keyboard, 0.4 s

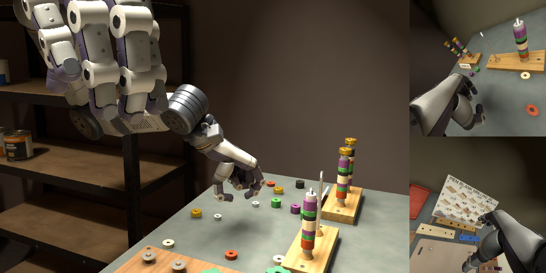R -73 32 257, 0 100 0, 69 0 -72, 96, tips 15 -12 123, 21 106 124, 4 106 125, -13 107 122, -28 104 102. L 66 326 723, 1 100 -1, -93 1 -36, 13, tips 17 -27 106, 17 -67 107, 6 -44 74, -10 -40 66, -22 -39 59. Camera 387, 0 25 97, 100 0 0

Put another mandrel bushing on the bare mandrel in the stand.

L> a32 f34 w36 x1 thumb 0 -2 1 index 0 1 -2
